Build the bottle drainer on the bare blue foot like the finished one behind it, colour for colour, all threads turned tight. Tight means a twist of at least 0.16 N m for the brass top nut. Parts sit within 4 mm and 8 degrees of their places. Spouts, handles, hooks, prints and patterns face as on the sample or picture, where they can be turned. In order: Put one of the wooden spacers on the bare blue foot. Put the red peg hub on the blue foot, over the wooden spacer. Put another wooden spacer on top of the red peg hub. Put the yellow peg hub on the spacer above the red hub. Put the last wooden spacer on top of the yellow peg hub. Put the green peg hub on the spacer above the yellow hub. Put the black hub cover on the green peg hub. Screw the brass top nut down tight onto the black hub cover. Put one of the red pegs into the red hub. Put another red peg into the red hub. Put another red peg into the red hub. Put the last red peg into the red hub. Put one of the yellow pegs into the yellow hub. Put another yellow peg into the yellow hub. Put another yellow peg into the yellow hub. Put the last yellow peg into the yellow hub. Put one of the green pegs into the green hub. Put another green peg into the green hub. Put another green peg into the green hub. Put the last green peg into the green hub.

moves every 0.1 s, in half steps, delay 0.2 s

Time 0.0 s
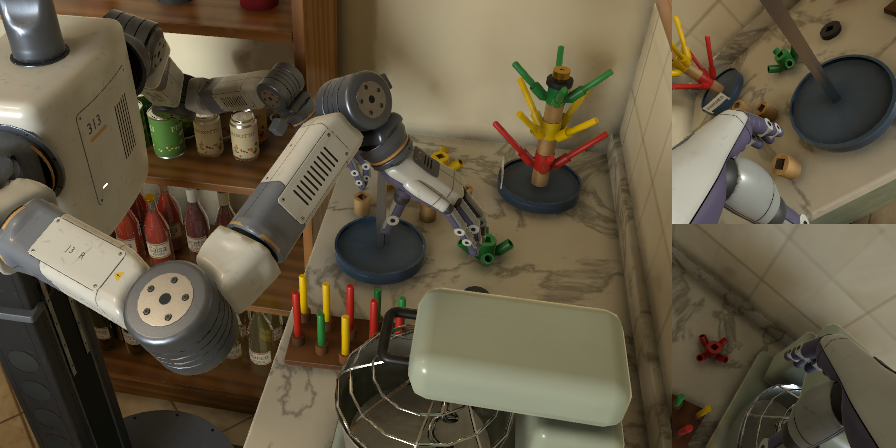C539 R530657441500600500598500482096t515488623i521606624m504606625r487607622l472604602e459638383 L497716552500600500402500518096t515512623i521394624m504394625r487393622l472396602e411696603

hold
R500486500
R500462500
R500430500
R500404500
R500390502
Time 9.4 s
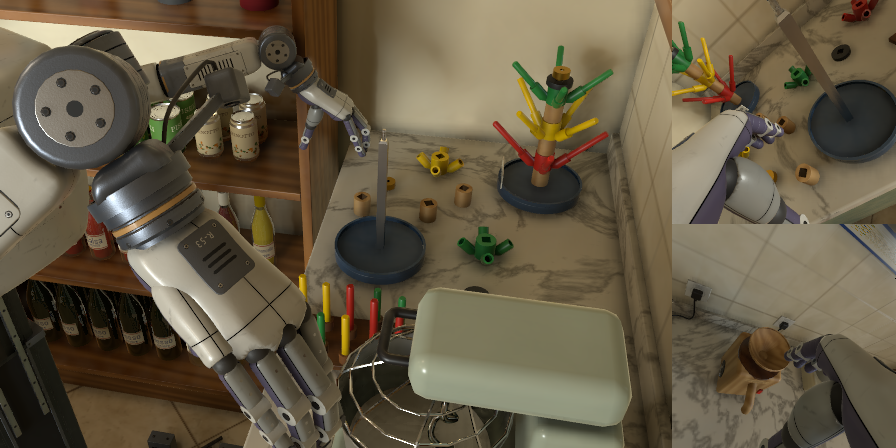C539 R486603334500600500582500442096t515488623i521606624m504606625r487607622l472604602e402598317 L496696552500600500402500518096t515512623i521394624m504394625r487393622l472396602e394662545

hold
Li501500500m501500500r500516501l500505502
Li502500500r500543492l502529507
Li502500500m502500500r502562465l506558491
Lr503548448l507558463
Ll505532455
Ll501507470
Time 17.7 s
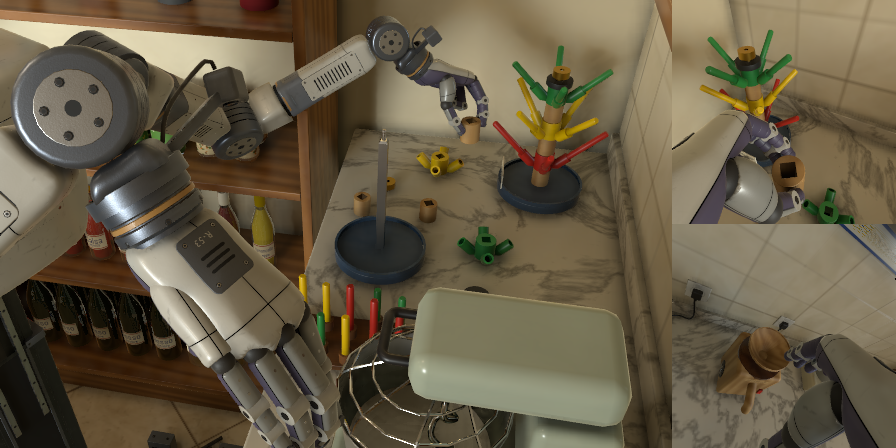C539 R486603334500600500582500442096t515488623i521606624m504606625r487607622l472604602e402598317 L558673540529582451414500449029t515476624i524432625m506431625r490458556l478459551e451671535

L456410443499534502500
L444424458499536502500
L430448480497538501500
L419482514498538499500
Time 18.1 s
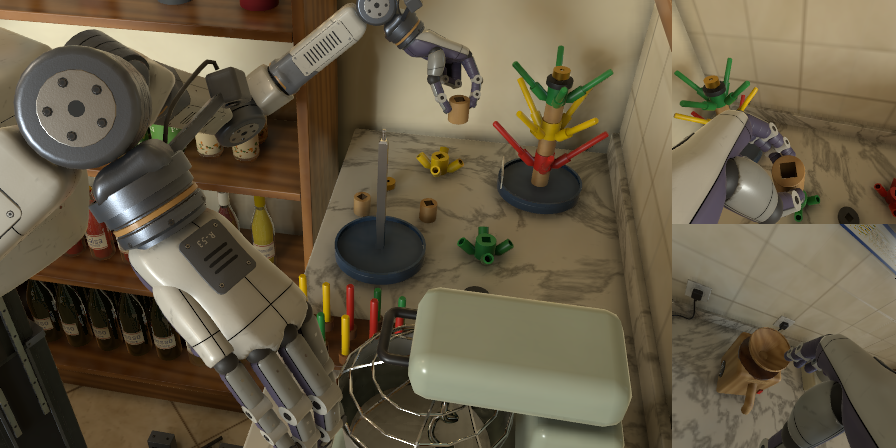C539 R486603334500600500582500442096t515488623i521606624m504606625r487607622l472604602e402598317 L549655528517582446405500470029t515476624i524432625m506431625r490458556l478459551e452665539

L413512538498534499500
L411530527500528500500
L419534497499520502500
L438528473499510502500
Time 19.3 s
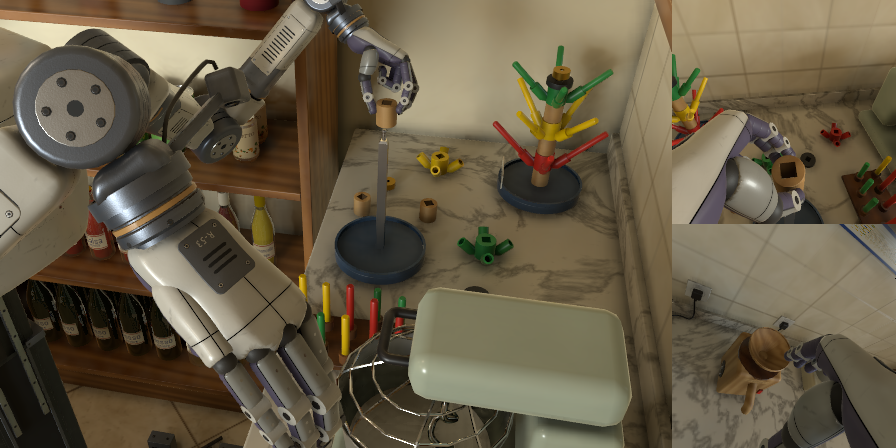C539 R486603334500600500582500442096t515488623i521606624m504606625r487607622l472604602e402598317 L520658525499582442400500501029t515476624i524432625m506431625r490458556l478459551e440675536

L494524498506500500500
L494534498506498500500
L497538501
L500538500
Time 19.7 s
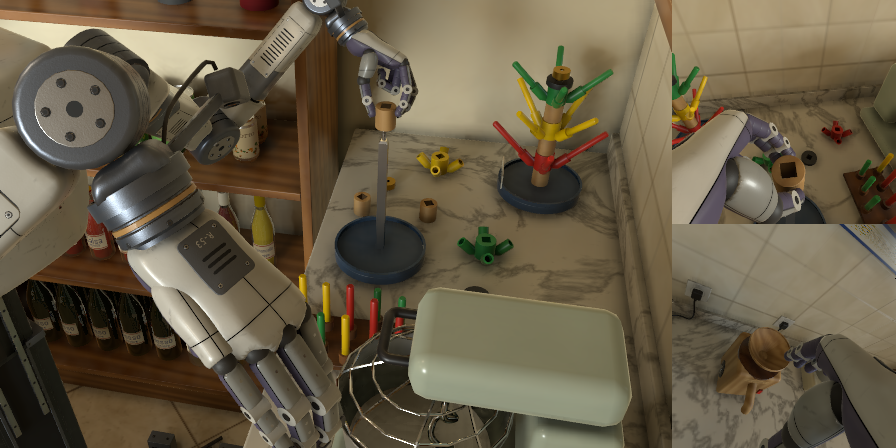C539 R486603334500600500582500442096t515488623i521606624m504606625r487607622l472604602e402598317 L519661525499583445400500501029t515476624i524432625m506431625r490458556l478459551e437677535

L500542500
L500552500
L500568500
L500584500
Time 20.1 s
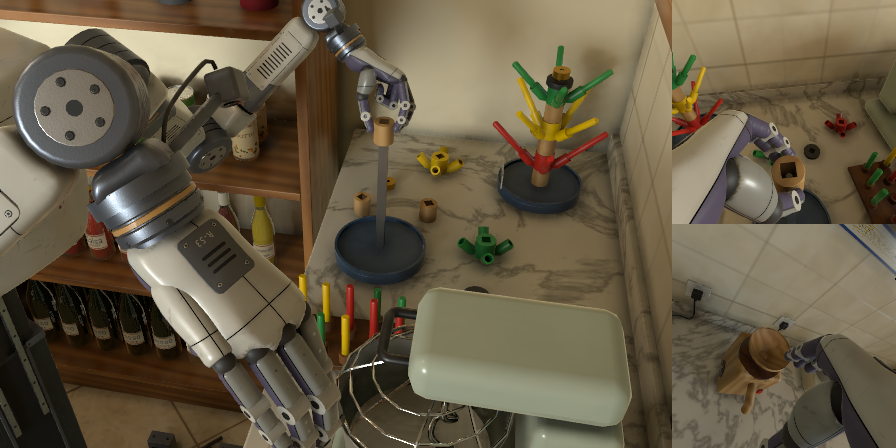C539 R486603334500600500582500442096t515488623i521606624m504606625r487607622l472604602e402598317 L519669525500584446400500500029t515476624i524432625m506431625r490458556l478459551e433680532

L500598500
L500606500
L500608500
L500606500
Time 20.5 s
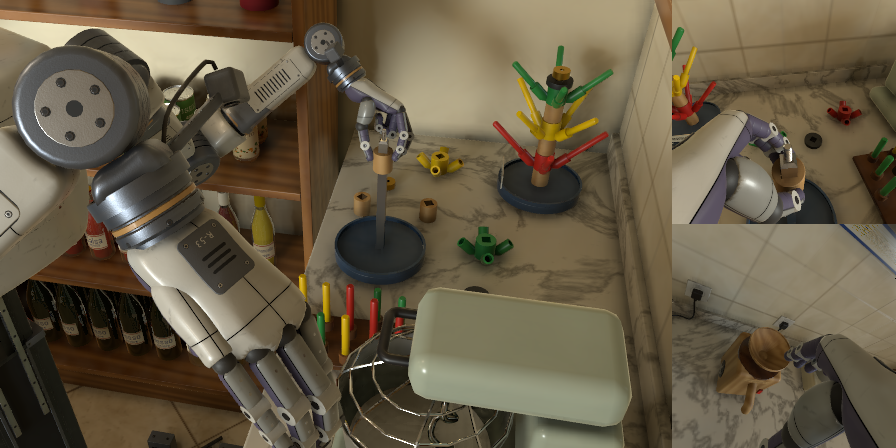C539 R486603334500600500582500442096t515488623i521606624m504606625r487607622l472604602e402598317 L519687525499584445400500501029t515476624i524432625m506431625r490458556l478459551e427686526

L500606500
L500604500
L500602500
L498586499
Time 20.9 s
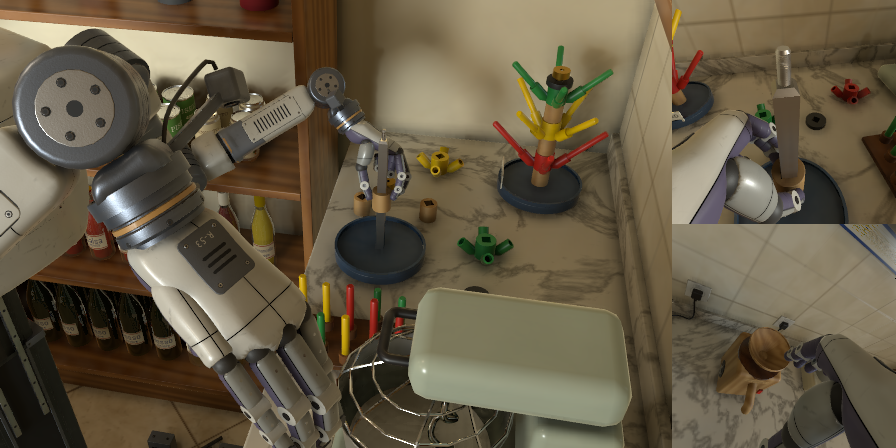C539 R486603334500600500582500442096t515488623i521606624m504606625r487607622l472604602e402598317 L519709525499584445400500501029t515476624i524432625m506431625r490458556l478459551e423690520

L500564500
L500544500
L500530500
L499514502
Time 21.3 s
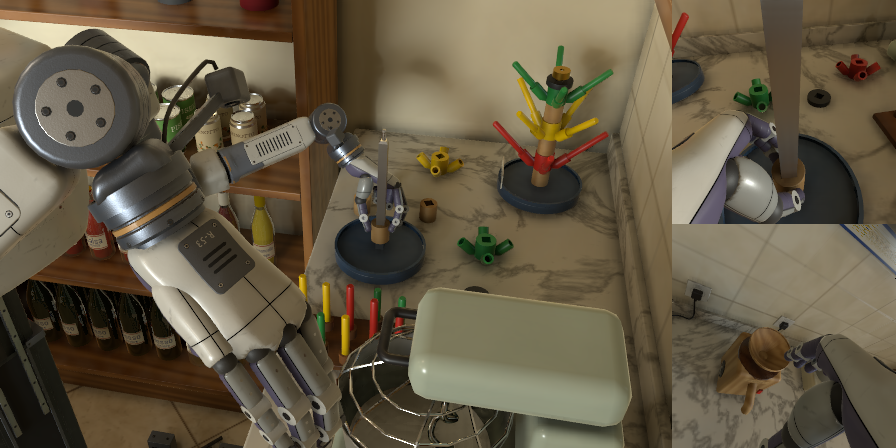C539 R486603334500600500582500442096t515488623i521606624m504606625r487607622l472604602e402598317 L519725525500584445400500501029t515476624i524432625m506431625r490458556l478459551e423692516

hold
L500500500
hold
Lt502489498i499506499m500506498r500499500
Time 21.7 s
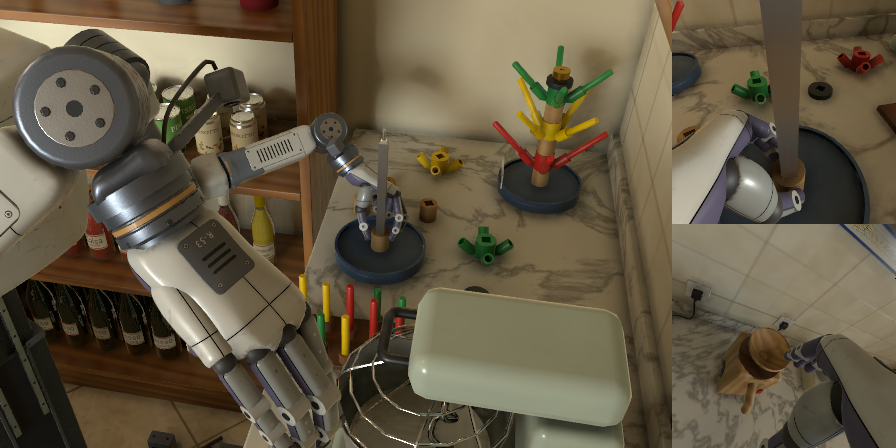C539 R486603334500600500582500442096t515488623i521606624m504606625r487607622l472604602e402598317 L519728525500584445400500501029t515476624i524432625m506431625r490458556l478459551e423693516

L499500502t500496499i500502499m500502499
L500496504t500501500i500499500m500499500r500501500
L501480513t500503500i500497500m500496500r500501500
L505462524t500505500i500495500m500495500
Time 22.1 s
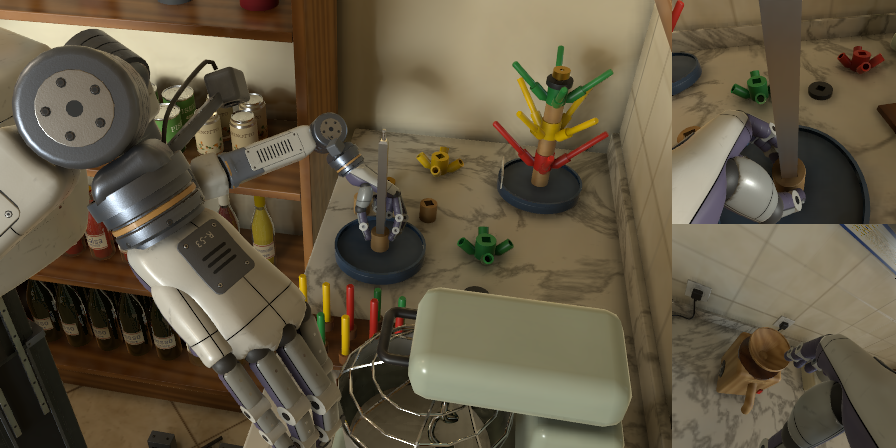C539 R486603334500600500582500442096t515488623i521606624m504606625r487607622l472604602e402598317 L519728525500584446400500500031t516477624i524431625m506431625r490457556l478459551e423692516

L525446534t500514500i500485500m500487500r500500503l500500503
L551440534498498499500t500512500i500487500r500501504l500501503
L583442525498496499500t500507500i500492500r500501507l501502506
L596448509497494501500l500501503
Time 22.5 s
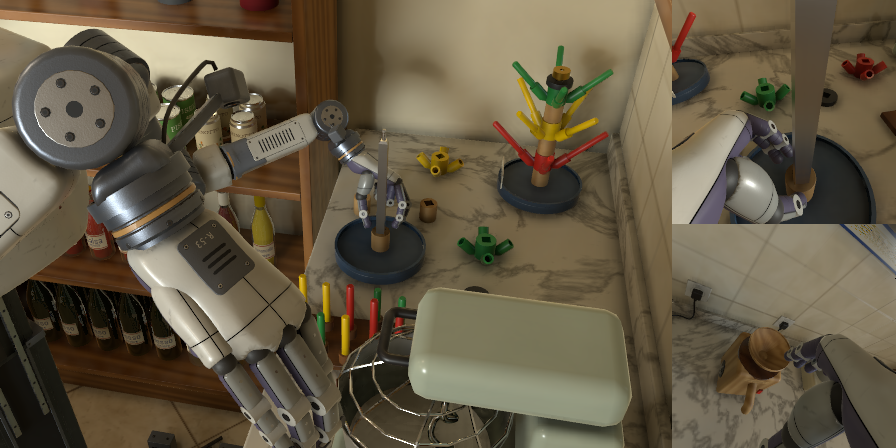C539 R486603334500600500582500442096t515488623i521606624m504606625r487607622l472604602e402598317 L522720530500584445400500500050t515486625i524421626m506421625r490458558l478459552e429689521

L585440483497494501500r500500504l500500503
L562424460496492498500l500500502
L537414442r500500502
L518412430498494499500
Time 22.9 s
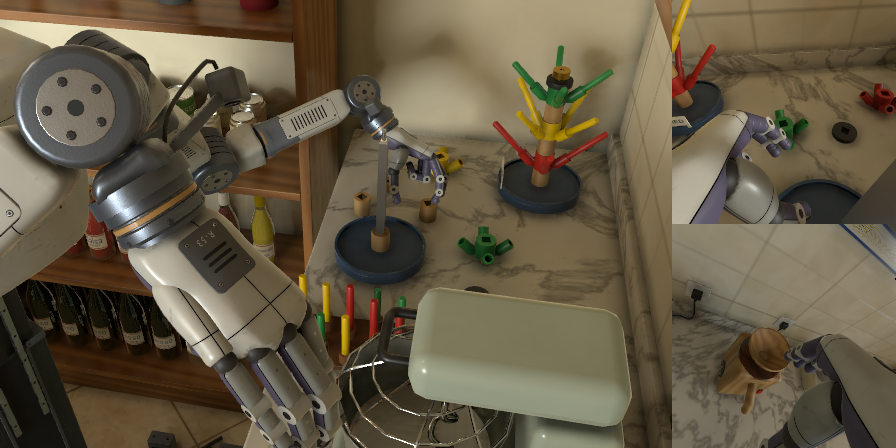C539 R486603334500600500582500442096t515488623i521606624m504606625r487607622l472604602e402598317 L540708530502583444400499497059t515490625i524417626m506416625r490459564l478460557e442684524

L510412427498494499500l500500501
L509412424496494498500e519504484
L511412425496494498500r500500501
L511412425496494500500
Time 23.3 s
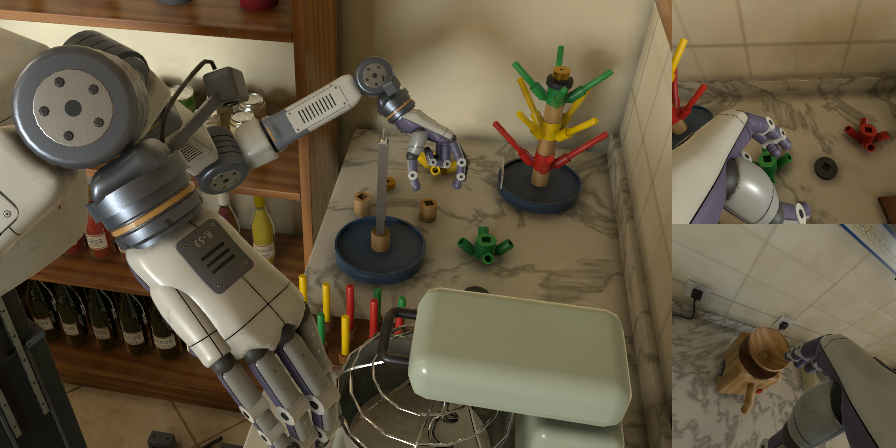C539 R486603334500600500582500442096t515488623i521606624m504606625r487607622l472604602e402598317 L544689516505582443400500492059t515490625i524417626m506416625r490459565l478460559e446684522

L510414427496494500500
L508414428496496500500
L507412425496496498500l501501501
L502414425496494498500
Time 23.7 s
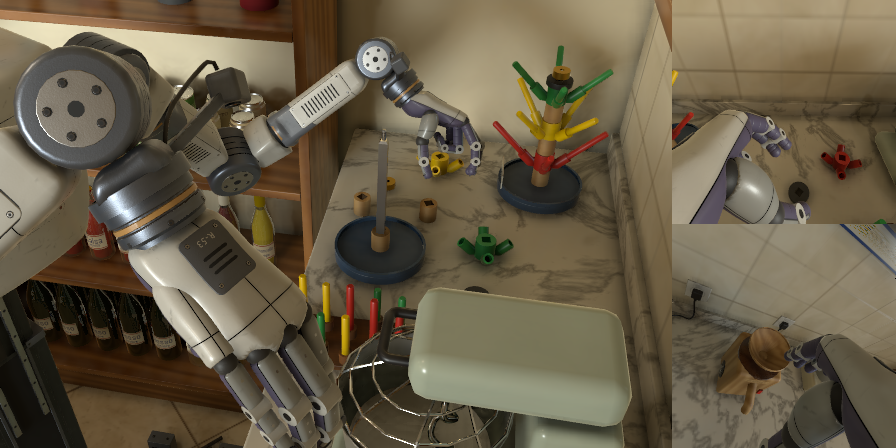C539 R486603334500600500582500442096t515488623i521606624m504606625r487607622l472604602e402598317 L546672500508580441401500487059t515490625i524417626m506416625r490459566l478460559e453682521

L483424424496494500500
L459438425496492500500
L432464438496492500500
L416488453496494498500
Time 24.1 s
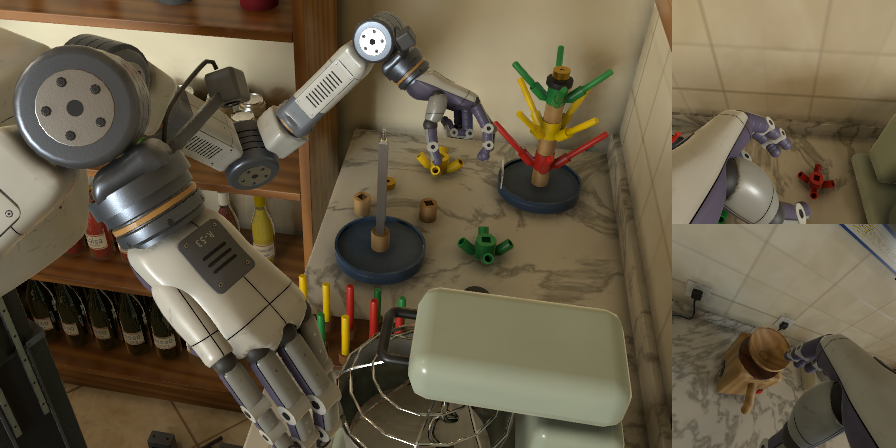C539 R486603334500600500582500442096t515488623i521606624m504606625r487607622l472604602e402598317 L545655485511579440401500483059t515490625i524417626m506416625r490460566l479461560e460678519

L421506472496496500500
L441512487
L469512496
L489506500500500500500
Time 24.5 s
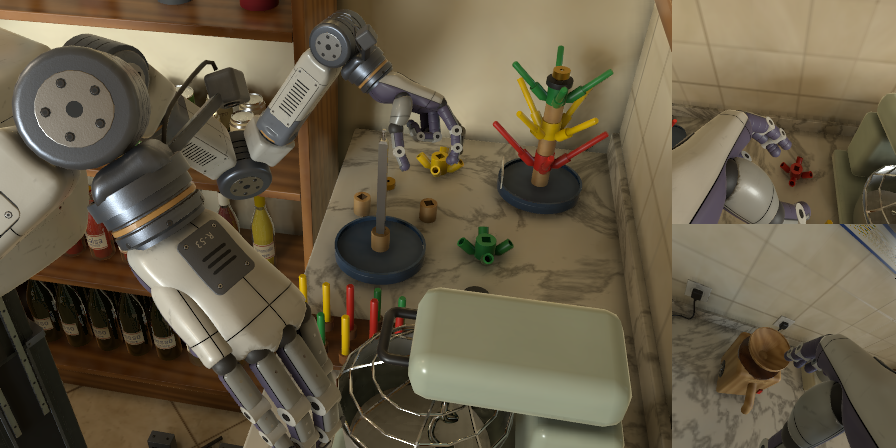C539 R486603334500600500582500442096t515488623i521606624m504606625r487607622l472604602e402598317 L529652476514577438402501478059t515490625i524417626m506416625r490460566l479461560e453684516

hold
hold
hold
L505502498
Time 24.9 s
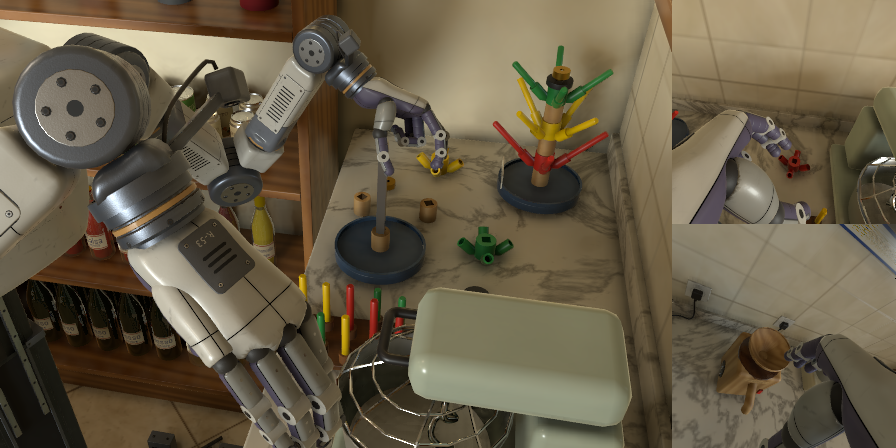C539 R486603334500600500582500442096t515488623i521606624m504606625r487607622l472604602e402598317 L527653476514577438402500478059t515490625i524417626m506416625r490460566l479461560e451685516

L519508497497502501500
L535518493496502500500
L554530490493502501500
L571542486491502501500e509502489
